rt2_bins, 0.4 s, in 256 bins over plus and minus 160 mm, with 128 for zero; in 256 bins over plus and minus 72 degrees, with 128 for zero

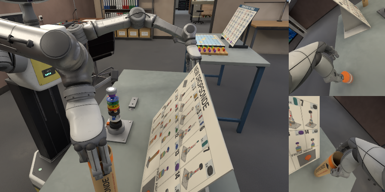R 719 -374 229, 0 0 -100, 69 -72 0, 49, tips 13 16 134, 26 82 135, 7 82 135, -11 46 61. L 760 420 152, 0 -1 -100, -64 77 0, 62, tips 12 -12 133, 26 -90 135, 7 -90 136, -11 -43 71. Base. Camera 933 -574 566, -38 77 -52, 90 43 -1

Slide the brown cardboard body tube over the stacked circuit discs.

0 128 128 128 128 128 128 170 128 128 128 128 128 128 128 128 128 128 128 128 140 154 116 127 128 137 101 128 128 128 128 128 128 128 128 128 128 128 128 128 128 128
